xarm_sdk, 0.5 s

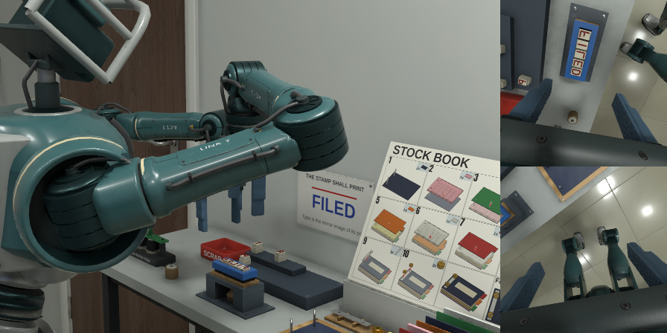R 352 -4 304, 0 0 -100, 0 -100 0, 110. L 396 276 179, 1 0 -100, -93 -36 -1, 80. Base. Camera -81 -1192 651, 34 91 -22, 94 -35 1
right.set_servo_cartesian([352.1, -4.4, 304.5, -180.0, 0.0, 0.0])
right.set_gripper_position(850)
left.set_servo_cartesian([396.4, 276.3, 179.0, -179.4, 0.0, -69.0])
left.set_gripper_position(619)
base.move(0.0, 0.0, 0.0)

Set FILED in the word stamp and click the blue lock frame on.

right.set_servo_cartesian([352.4, -4.5, 304.3, -180.0, 0.0, 0.0])
left.set_servo_cartesian([396.2, 276.8, 182.1, -179.6, 0.2, -69.0])
base.move(0.1, -0.1, 0.0)
